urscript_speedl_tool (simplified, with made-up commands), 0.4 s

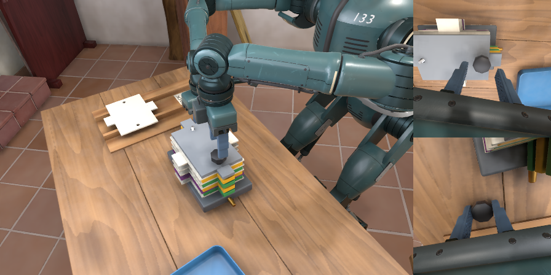R -47 650 754, -1 100 0, -88 -1 -48, 35. L -7 504 520, 0 100 0, 27 0 -96, 49. Base. Camera 671, -4 68 73, 100 7 0

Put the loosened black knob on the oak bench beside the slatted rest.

right: speedl(in_tool([0.000, 0.001, 0.001, 0.00, 0.00, 0.00]), a=5)
right: rq_move(255)
left: speedl(in_tool([-0.003, -0.001, 0.018, 0.00, 0.00, 0.32]), a=5)
left: rq_move(142)
set_base([0.000, 0.000, 0.000])
